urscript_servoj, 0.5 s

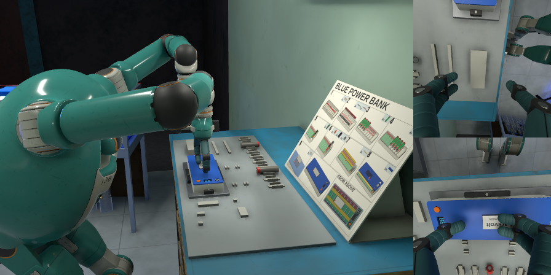R joints 124 48 -79 112 100 -89 -11, 423 -33 49, 2 -6 -100, -20 98 -7, 52, tips 0 -36 134, 12 33 132, -12 33 132. L joints 127 88 -78 136 -67 88 -93, 354 209 98, 0 0 -100, -98 -20 0, 86, tips 0 52 146, 12 -51 147, -12 -51 147. Torso joints 375. Base. Camera 512 -1047 481, -7 94 -32, 100 7 -2
servoj([2.1607, 0.8321, -1.3810, 1.9471, 1.7533, -1.5600, -0.1905]) # right
rq_move(150) # right
set_thumb([0.000, -0.036, 0.134]) # right
set_index([0.012, 0.033, 0.132]) # right
set_middle([-0.012, 0.033, 0.132]) # right
servoj([2.2201, 1.5383, -1.3646, 2.3791, -1.1760, 1.5327, -1.6170]) # left
rq_move(81) # left
set_thumb([0.000, 0.052, 0.146]) # left
set_index([0.012, -0.051, 0.147]) # left
set_middle([-0.012, -0.051, 0.147]) # left
set_torso([0.375])
set_base([0.000, 0.000, 0.0000])

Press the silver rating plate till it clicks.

servoj([2.1663, 0.8252, -1.3873, 1.9373, 1.7586, -1.5798, -0.1945]) # right
rq_move(125) # right
set_thumb([0.000, -0.040, 0.137]) # right
set_index([0.012, 0.043, 0.142]) # right
set_middle([-0.012, 0.043, 0.142]) # right
servoj([2.2216, 1.5377, -1.3637, 2.3749, -1.1746, 1.5348, -1.6202]) # left
rq_move(80) # left
set_thumb([0.000, 0.053, 0.146]) # left
set_index([0.012, -0.051, 0.146]) # left
set_base([0.000, 0.000, -0.0001])
